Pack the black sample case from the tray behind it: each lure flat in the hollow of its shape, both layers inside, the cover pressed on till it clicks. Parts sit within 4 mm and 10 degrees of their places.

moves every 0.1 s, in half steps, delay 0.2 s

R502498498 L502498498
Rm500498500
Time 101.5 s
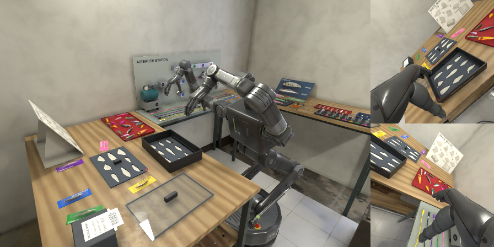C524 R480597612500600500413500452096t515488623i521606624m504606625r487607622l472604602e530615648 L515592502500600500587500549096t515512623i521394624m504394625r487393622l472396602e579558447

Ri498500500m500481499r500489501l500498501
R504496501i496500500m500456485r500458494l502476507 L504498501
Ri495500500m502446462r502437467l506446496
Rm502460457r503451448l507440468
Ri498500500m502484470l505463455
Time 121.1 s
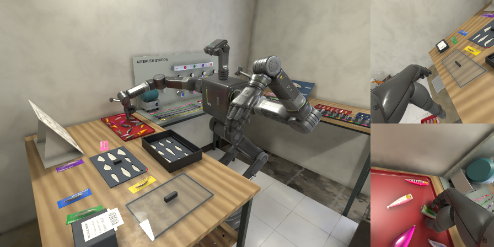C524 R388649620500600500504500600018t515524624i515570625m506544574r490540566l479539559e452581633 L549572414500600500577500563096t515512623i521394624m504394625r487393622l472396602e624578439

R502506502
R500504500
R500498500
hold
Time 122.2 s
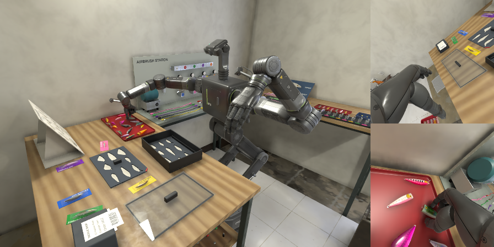C524 R388650620500600500504500600016t515525624i515569626m506544574r490540566l479539559e452581633 L549572414500600500577500563096t515512623i521394624m504394625r487393622l472396602e624578439

Rt500505500i500494500
Rt500504500i500494500
Rt501504500i501494500
Rt501503499i501495498
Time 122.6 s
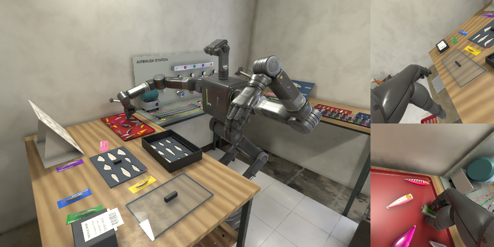C524 R387650620500600500505500600010t515530625i515565626m506544574r490540566l479539559e452581633 L549572414500600500577500563096t515512623i521394624m504394625r487393622l472396602e624578439

Rt501507498i502491497m500500497r500500498l500500498
Rt500509497r500500497
Rt500510497i501491498m500500497l501500497
Rm500500497r500500497
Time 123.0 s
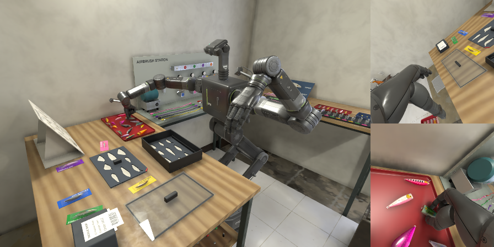C524 R387650620500600500504500600009t515530624i516563625m506544572r490540564l479539558e452581633 L549572414500600500577500563096t515512623i521394624m504394625r487393622l472396602e624578439

Rt501509498m500500497r500500497l501501498
Rm500500497r500500497l500500498
R502500500
R502488500m500500497r500500497l500500498
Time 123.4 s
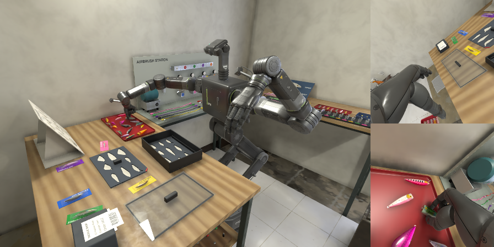C524 R387650620500600500504500600008t515530624i515563626m506544568r490540560l479540555e452581633 L549572414500600500577500563096t515512623i521394624m504394625r487393622l472396602e624578439

R502468500
R507436493500496500500m500500497l500501498
R517408482500488500500m500500497r499501498l500501498
R536402463500480500500
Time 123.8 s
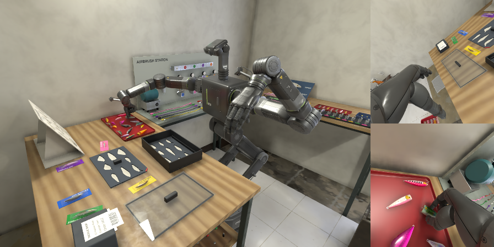C524 R388644619500600500504500600008t515530624i515563626m506544565r491540558l479540553e453579634 L549572414500600500577500563096t515512623i521394624m504394625r487393622l472396602e624578439

R556412442500474500500e516456529
R571434422498468500500m500501499r500502499l500501499e513466522
R578456413498464500500e507462507
R583478408500462500500e502468498
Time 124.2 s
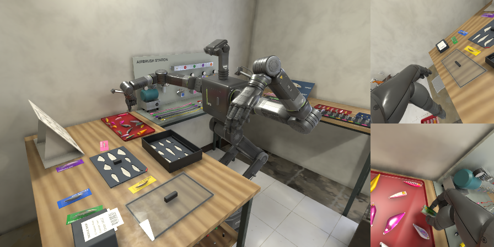C524 R397627608499600499486501599009t515530624i515563626m507544563r490541556l478541551e455570640 L549572414500600500577500563096t515512623i521394624m504394625r487393622l472396602e623578439

R584490406500460498500e501470484
R586500404500456498500e496468471
R584500404498454498500e495468467
R583500408498454498500e493476465
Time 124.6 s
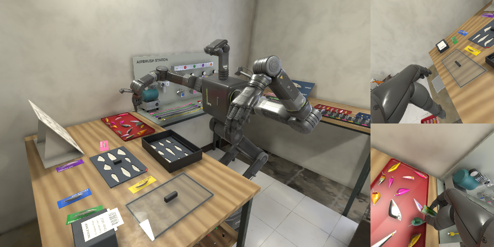C524 R414624590499600499460500591009t515530624i515563626m507545563r490542556l478542551e456564637 L549572414500600500577500563096t515512623i521394624m504394625r487393622l472396602e624578439

R583498410498452498500
R583500408498450498500
R581500408498450498500
R581500410498450498500e492484438
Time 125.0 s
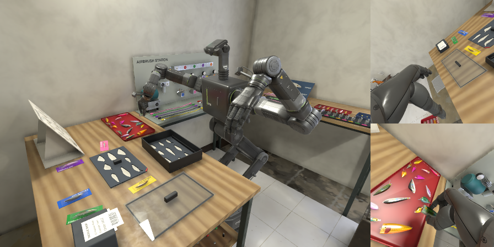C524 R431624571500600499432501573009t515530624i515563626m507545563r490542556l478542551e454560629 L549572414500600500577500563096t515512623i521394624m504394625r487393622l472396602e623578439

R581498410498450498500e495480428
R581498410500448500500
R581498410500448500500
R581500411498450498500
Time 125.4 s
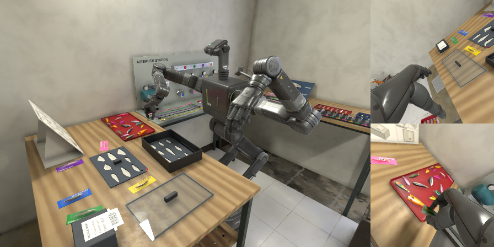C524 R449624549501600500409501541009t515530624i515563626m507545563r490542556l478542551e452557615 L549572414500600500577500563096t515512623i521394624m504394625r487393622l472396602e623578439

R581498411498450498500e507490418
R581500410498450498500e511488415
R581500410498452498500
R581502408498452498500
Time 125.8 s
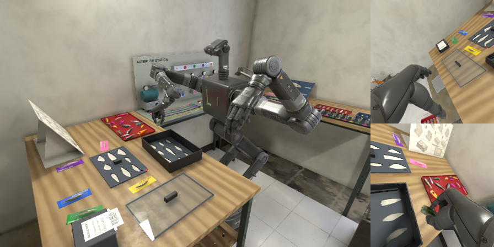C524 R465624531502600500400502508009t515530624i515563626m507545563r490542556l478542551e453555599 L549572414500600500577500563096t515512623i521394624m504394625r487393622l472396602e623578439

R581504408500452500500
R583508408500454500500
R583510410498458500500
R583514410498460498500
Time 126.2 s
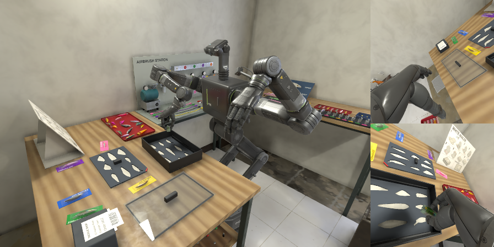C524 R482626512502600501403502476009t515530624i515563626m507545563r490542556l478542551e457556580 L549572414500600500577500563096t515512623i521394624m504394625r487393622l472396602e623578438

R583516408498462498500
R584518406498464500500e540550413
R581520408498468500500e540586415
R571520422498474500500e538602427
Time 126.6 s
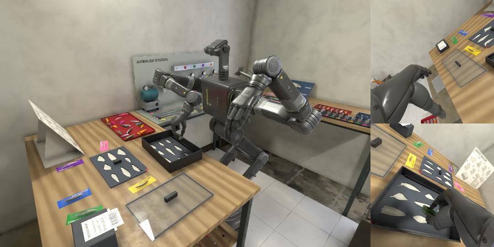C524 R496629495502600502411503454009t515530624i515563626m507545563r490542556l478542551e464562563 L549572414500600500577500563096t515512623i521394624m504394625r487393622l472396602e623578438

R556518438498482500500e535582445
R534510465498490500500e525544468
R514502486
hold
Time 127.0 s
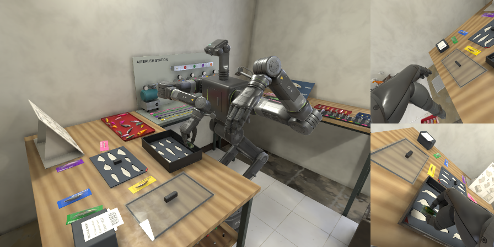C524 R508633482503600502418503442009t515530624i515563626m507545563r490542556l478542551e471577552 L549572414500600500577500563096t515512623i521394624m504394625r487393622l472396602e623578438

hold
hold
hold
hold
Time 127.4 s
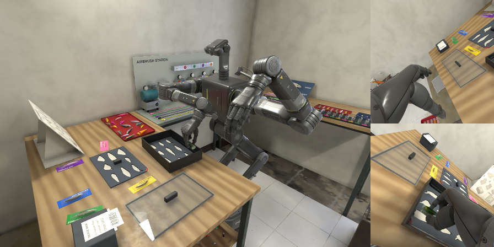C524 R508633481503600501419503442009t515530624i515563626m507545563r490542556l478542551e471578552 L549572414500600500577500563096t515512623i521394624m504394625r487393622l472396602e623577439

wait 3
Rt502509498
hold
hold
R495522507502500500500
R492544511e498540502
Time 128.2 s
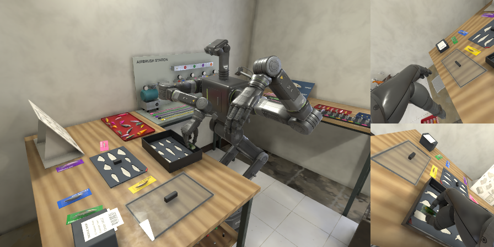C524 R508633481503600501419503442009t516530624i515563626m507545563r490542556l478542551e471578552 L549572414500600500577500563096t515512623i521394624m504394625r487393622l472396602e623577439

R494560509e497564504
R497558506e502570502
R499546504e504558503
R500530502t501507498i501493498e506542501
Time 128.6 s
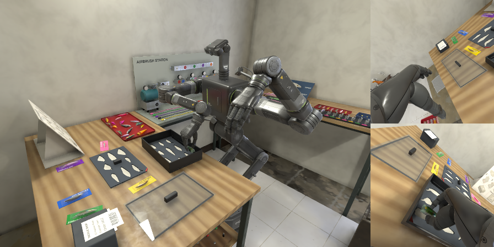C524 R507641483503600503419504442009t516530624i515563626m507545563r490542556l478542551e470588553 L549572414500600500577500563096t515512623i521394624m504394625r487393622l472396602e623578438

R500516502t500502499i500498499e506530501
R500508502t500499500i500501500e504524501
Rt500499500i500501500
Rt500498500i500502500
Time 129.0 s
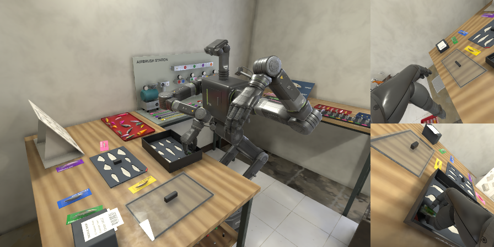C524 R507648483503600503419504442010t516529624i515564626m507545563r490542556l478542551e471595554 L549572414500600500577500563096t515512623i521394624m504394625r487393622l472396602e623578438

Rt500498500i500502500
Rt500497500i500503500
R500498502t500498500m500500502r500498503l500499501
R500494502t500499500m500498507r500498506l501498505
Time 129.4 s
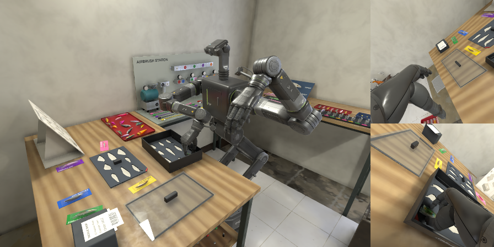C524 R507648483502600502419503442014t516527624i515567626m507545563r490542556l478542551e471595554 L549572414500600500577500563096t515512623i521394624m504394625r487393622l472396602e623578438

R498474502m500499508r500499505l500498504
R495448505i500499500r500500503l501498504
R482422522500498500500m500501504r500500502l501499504e482456513
R467410541500496500500r500500502e462426535
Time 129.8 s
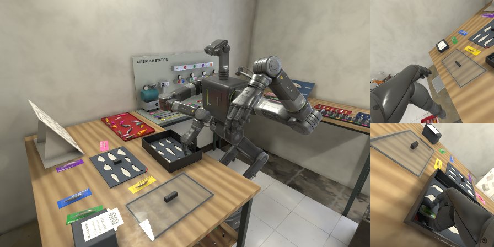C524 R507643483502600502419503442015t516526624i515568626m507544570r490541561l478539555e470593554 L549572414500600500577500563096t515512623i521394624m504394625r487393622l472396602e623578438

R447420565500492500500m500500502r500500502l500500503e446428562
R430444584500488500500m500500502r500500502e435454593
R420468595500486500500r500500502e433482615
R416484598500484500500r500500502e439494630
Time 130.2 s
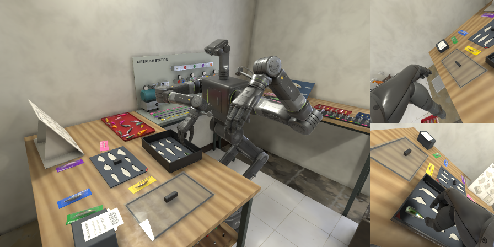C524 R499629492502600502421503439015t516526624i515567626m507544573r490541564l479539559e460581566 L549573414500600500577500563096t515512623i521394624m504394625r487393622l472396602e623578438

R418494598500482500500e450500640
R415498600500482500500e462514650
R418498598500480500500e475520656
R416500598500480500500e491516661
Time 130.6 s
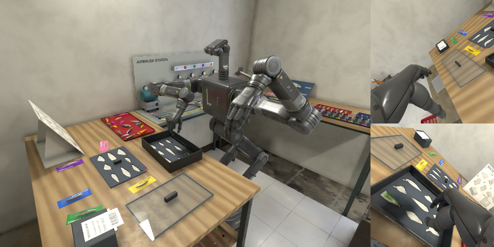C524 R483626511502600502428502430015t516526624i515567626m507544574r490541566l479539560e449582594 L549572414500600500577500563096t515512623i521394624m504394625r487393622l472396602e623578439

R415500600500478500500e509508663
R415498600500478500500e523502662
R417498600500478502500e539500654
R415500600500478502500e549500639
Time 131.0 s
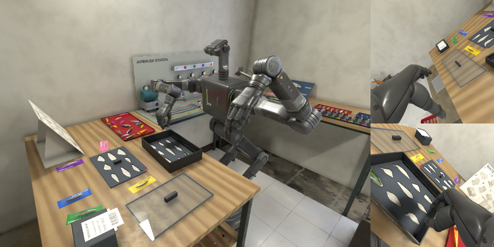C524 R466626531501600502439502421015t516526624i515567626m507544574r490541566l479539560e451584627 L549572414500600500577500563096t515512623i521394624m504394625r487393622l472396602e623578439

R416498598500478500500e555496624
R416500598500476500500
R413498600498476500500
R413500600498478502500
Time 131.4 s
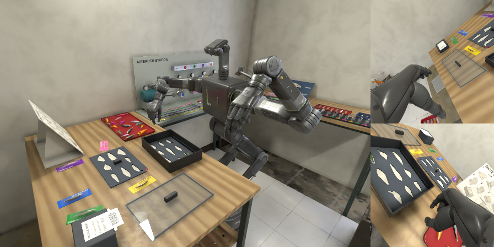C524 R450626550501600502452502412015t516526624i515567626m507544574r490541566l479539560e461583652 L549572414500600500577500563096t515512623i521394624m504394625r487393622l472396602e624578439

R413504600500478502500
R416508596500478502500
R416514596500478500500
R416518596500480500500
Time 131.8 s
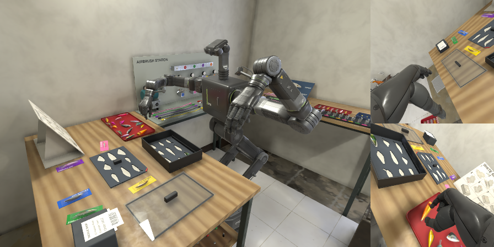C524 R433627570500600501466501406015t516526624i515567626m507544574r490541566l479539560e471584665 L549572414500600500577500563096t515512623i521394624m504394625r487393622l472396602e624578439

R418524596500480500500
R418530594500482500500
R419534592500484502500e493502493
R423540589500486502500
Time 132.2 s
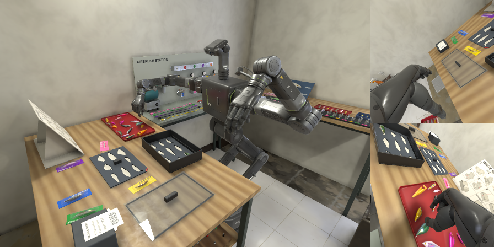C524 R417631589501600500479500402015t516526624i515567626m507544574r490541566l479539560e473585667 L549572414500600500577500563096t515512623i521394624m504394625r487393622l472396602e624578439

R435534577500488502500
R450530559502492500500
R471516532
R488506510
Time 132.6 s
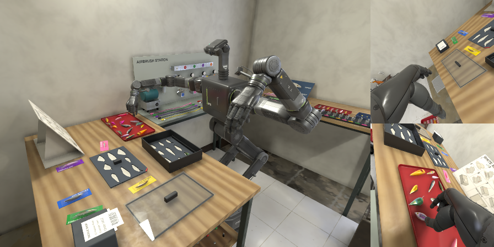C524 R403638606501600499488499401015t516526624i515567626m507544574r490541566l479539560e470586664 L549572414500600500577500563096t515512623i521394624m504394625r487393622l472396602e624578439

hold
R502498500
hold
hold
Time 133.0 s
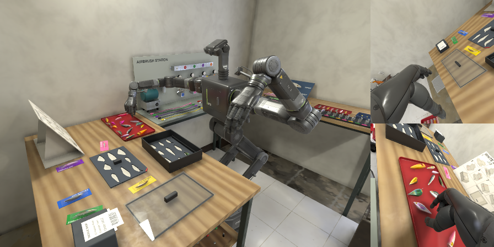C524 R400640609500600500488500401015t516526624i515567626m507544574r490541566l479539560e470587663 L549572414500600500577500563096t515512623i521394624m504394625r487393622l472396602e624578439

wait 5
R500498498
hold
hold
hold
R510512485
R520524473
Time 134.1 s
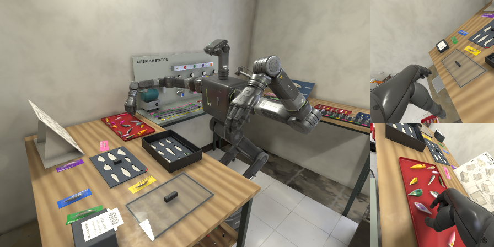C524 R400640609500600500488500401015t516526624i515567626m507544574r490541566l479539560e470587663 L549572414500600500577500563096t515512623i521394624m504394625r487393622l472396602e624578439

R520536473
R513538484500500502500
R505536493
R502526498t500503500i500496500
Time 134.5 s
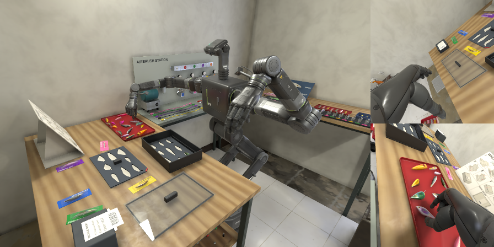C524 R403646604500600500488500401015t516526624i515567626m507544574r490541566l479539560e470588664 L549572414500600500577500563096t515512623i521394624m504394625r487393622l472396602e624578439

R500514498t499505500i500494500
R500508500i500493500
Rt500504500i501493500
Rt500502500i500496499
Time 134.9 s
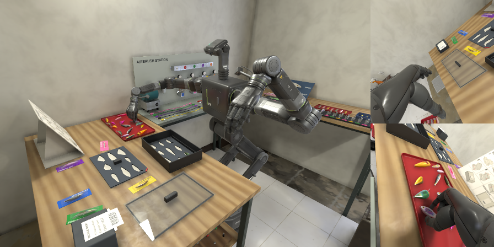C524 R403650604499600500488500401010t515529624i515563626m507544574r490541566l479539560e470589663 L549572414500600500577500563096t515512623i521394624m504394625r487393622l472396602e624578439

Rt501506498i501493497m500500498r500500498l500501499
Rt501509497i501491496m500500497r500500497l501500497
R500500500m500500497r500500497l501501497
R500488500t501510498i501491498m500500497r500500497
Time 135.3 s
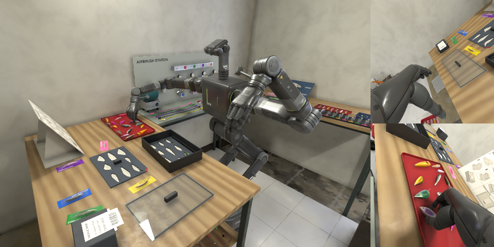C524 R403650604499600500488500401008t515529624i515561626m507544573r490541565l478539559e470589663 L549572414500600500577500563096t515512623i521394624m504394625r487393622l472396602e624578439

R500470500m500500497r500500497l501500498
R507440491498502500500m500500497r500500497l500500498
R520412477500506500500
R539402456500512500500m500500497r500500497l500500498
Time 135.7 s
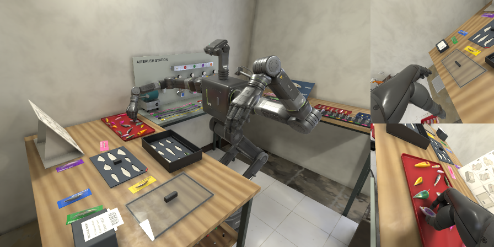C524 R404645603500600500488500401008t515530624i515561626m507544569r490540561l479539555e471588664 L549572414500600500577500563096t515512623i521394624m504394625r487393622l472396602e624578439

R561414433500516500500
R578440415500518500500m500500497r500501497l500501498
R586464404500522498500e503486505
R589482401500524498500m500500497l500501499e496488497
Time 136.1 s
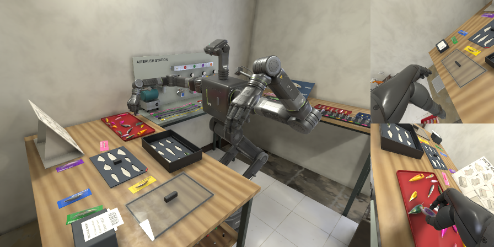C524 R413630594499600500480500402008t515530624i515561626m507544566r490540558l479540553e474584668 L549572414500600500577500563096t515512623i521394624m504394625r487393622l472396602e624578439

R589492399498526498500m500501498r499501499l500501499
R591498399498526500500
R591500401498528500500
R591498401498528498500
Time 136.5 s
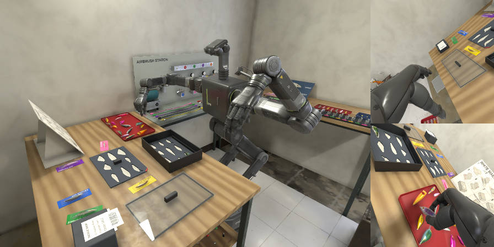C524 R430626574499600500464500407008t515530624i515561626m507545563r490542556l478541552e471583665 L549572414500600500577500563096t515512623i521394624m504394625r487393622l472396602e624577439

R589498399498530498500
R587498400498530498500e435500399
R589500401498530500500
R589502401500530500500
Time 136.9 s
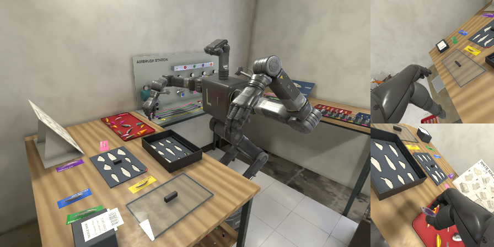C524 R450626551500600500445500416008t515530624i515561626m507545563r490542556l478541551e460584651 L549572414500600500577500563096t515512623i521394624m504394625r487393622l472396602e624578439

R589504401500528500500
R591508401500526498500e463504324
R591512401498524498500e484504319
R588514403498522500500e504506320
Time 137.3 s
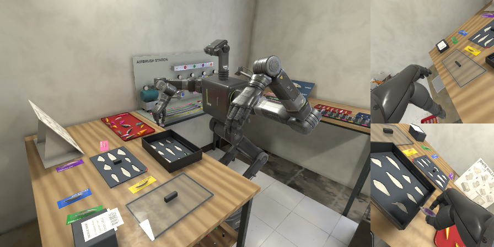C524 R468627531500600500430500428008t515530624i515561626m507545563r490542556l478541551e449585620 L549572414500600500577500563096t515512623i521394624m504394625r487393622l472396602e623578439

R590516403500520500500e519512325
R582516414500518500500e532512345
R568514428500512500500e535510380
R544510454498506500500
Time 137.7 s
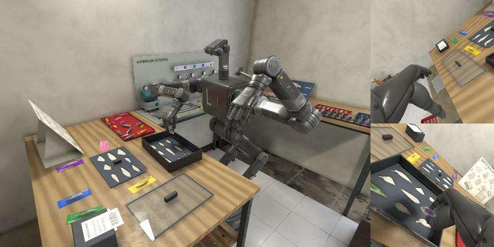C524 R483630513500600500422500438008t515530624i515561626m507545563r490542556l478541551e452587586 L549573414500600500577500563096t515512623i521394624m504394625r487393622l472396602e623578439

R521504481
hold
hold
R500498502
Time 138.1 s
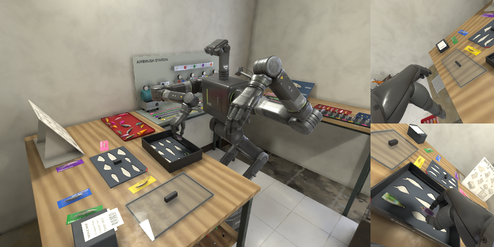C524 R491632505500600500419500441008t515530624i515561626m507545563r490542556l478541551e455588577 L549572414500600500577500563096t515512623i521394624m504394625r487393622l472396602e623577439

R500498500500500500500
hold
hold
R499498504
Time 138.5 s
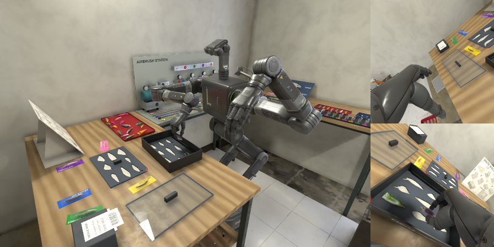C524 R491632505500600500419500441008t515530624i515561626m507545563r490542556l478541551e455588576 L549572414500600500577500563096t515512623i521394624m504394625r487393622l472396602e623577439

hold
hold
hold
hold
